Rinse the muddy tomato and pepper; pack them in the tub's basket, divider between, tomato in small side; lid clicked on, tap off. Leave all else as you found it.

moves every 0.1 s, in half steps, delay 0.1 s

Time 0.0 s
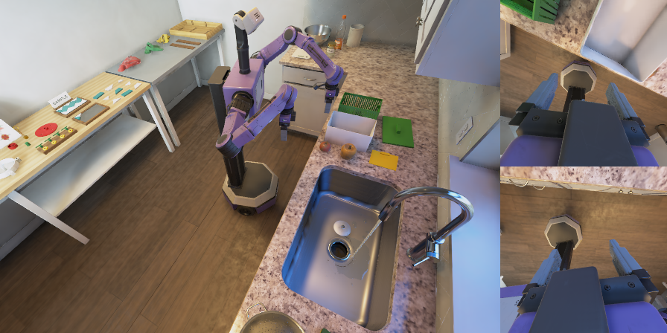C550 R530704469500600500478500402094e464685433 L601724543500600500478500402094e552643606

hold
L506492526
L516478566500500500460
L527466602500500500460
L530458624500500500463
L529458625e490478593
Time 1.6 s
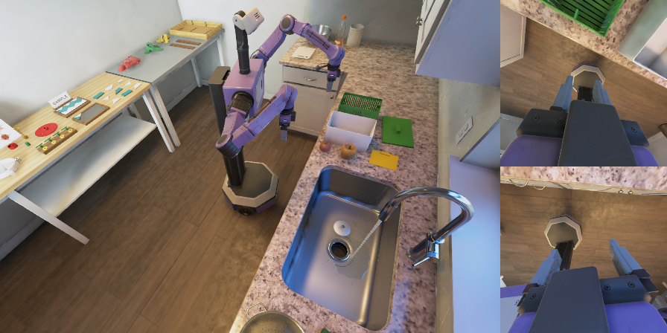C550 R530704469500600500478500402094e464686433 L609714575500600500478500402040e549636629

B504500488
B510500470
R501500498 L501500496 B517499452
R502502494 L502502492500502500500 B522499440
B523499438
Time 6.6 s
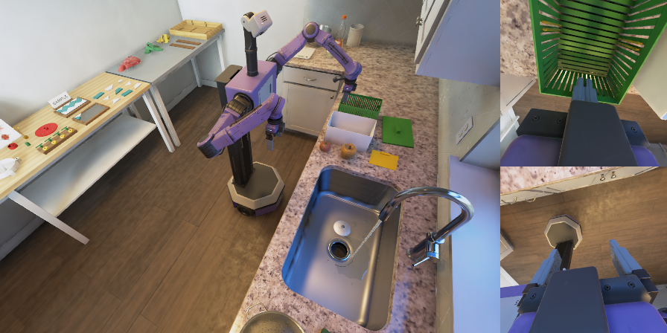C550 R516704453500600500455500411094e442686434 L639739577500600500454500411004e582649628

L500420500
L501384498
L497374497e469464508
L494374484
L488376466
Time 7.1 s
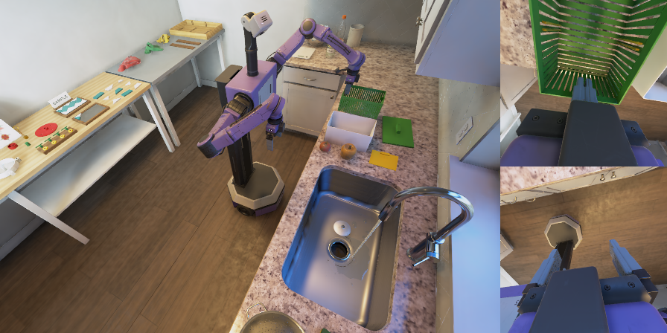C550 R516704453500600500455500411094e442686434 L639722577500600500455500411004e578644628

L479382437498502499500
L469386413
L456396393e478468434
L448408383501502498500e478472426
L437430376e479478424
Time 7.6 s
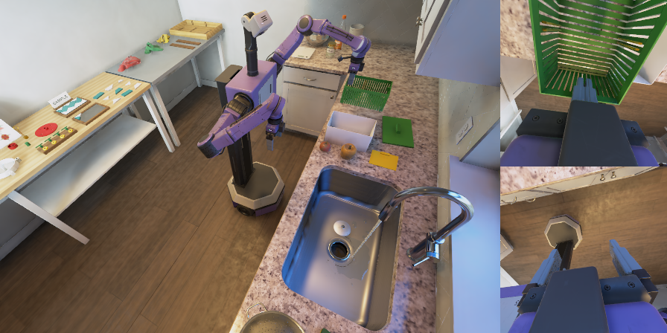C550 R516705453500600500455500411094e442686434 L634698562499600500454500411004e573636620

L430452374
L421484374
L418514377498500499500
L420546388498498499500
L427566407
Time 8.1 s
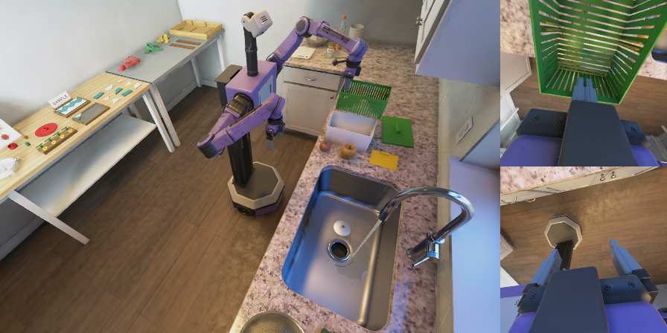C550 R516704453500600500455500411094e442686434 L619692535500600501453501412004e568632603

L448558437498498499500
L472536466498498499500
L490514489
hold
L499500502
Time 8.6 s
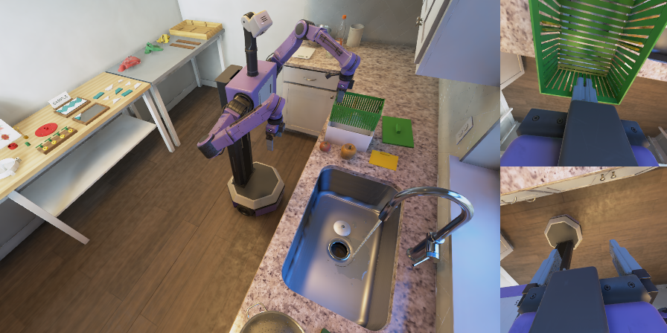C550 R516705453500600500455500411094e442686434 L610701525500600500455500411004e566633595

hold
hold
L498520499499500498500e507504504
L498540499499500496500
L498562499
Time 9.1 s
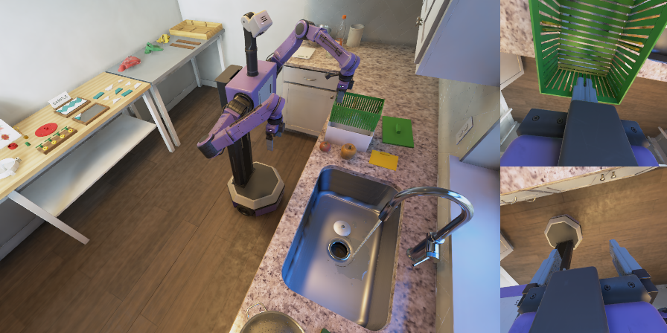C550 R516705453500600500455500411094e442686434 L610703525500600500455500411004e566633595

L500572500
L500590500
L500604500
L500612500
L500612500e530534479
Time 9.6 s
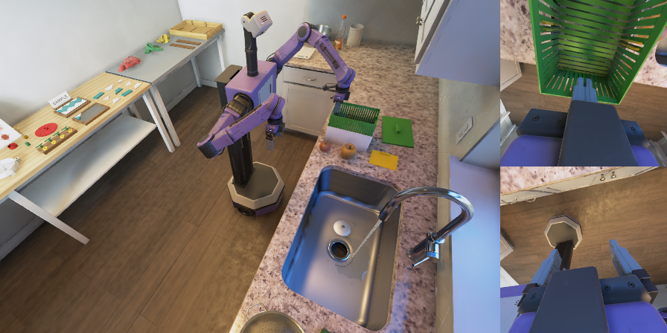C550 R516704453500600500455500411094e442686434 L610721524501600500455500411004e569636593

L499592502
L498568501
L498540499
L498524499500500500533
hold
